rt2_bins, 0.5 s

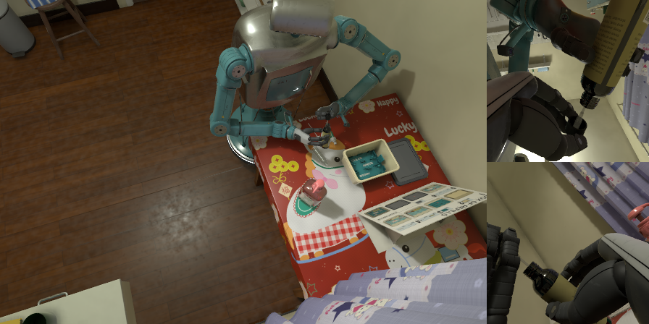R 408 70 853, 28 95 13, 86 -30 42, 30, tips 16 23 125, 21 68 126, 4 68 125. L 365 80 937, 50 -35 79, 36 92 18, 16, tips 16 -31 125, 22 -64 126, 4 -60 125. Base. Camera 834 -537 2061, -34 17 -93, 39 92 3

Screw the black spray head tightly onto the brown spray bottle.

0 128 128 128 128 128 128 216 128 128 128 128 128 128 128 128 128 134 127 116 128 128 128 251 128 128 127 128 128 128 128 128 128 128 128 128
